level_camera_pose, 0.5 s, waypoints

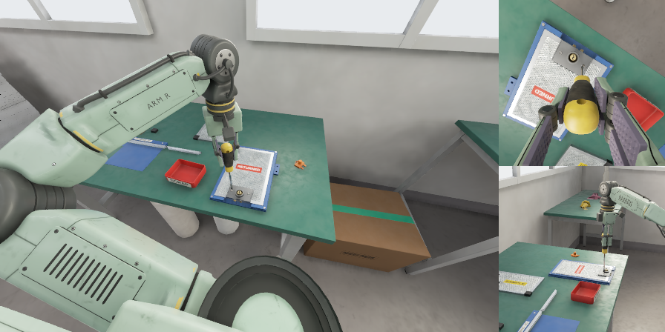R -64 335 355, 0 100 0, -96 0 -29, 31. Base. Head 13 47. Camera 530, 0 73 68, 100 0 0
R484584339500600500404500471031 B500500500 E500500

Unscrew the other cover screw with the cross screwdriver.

R485583338500600500433500574022
